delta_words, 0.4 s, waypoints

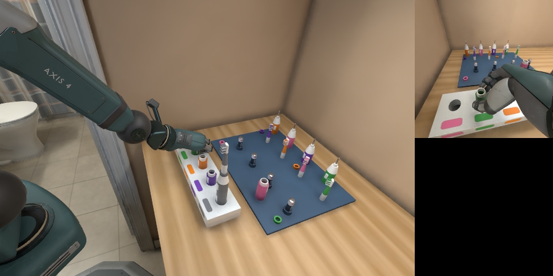R -30 416 503, 7 78 62, 99 2 -14, 34, tips 15 22 124, 22 71 125, 4 71 125. Base. Camera 485, 1 61 79, 100 -2 0

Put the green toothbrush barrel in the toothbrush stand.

R down 2 away 1 tipnear 9 ccw 7 tipleft 1 close 1t500500500i500500500m500500500 B500500500
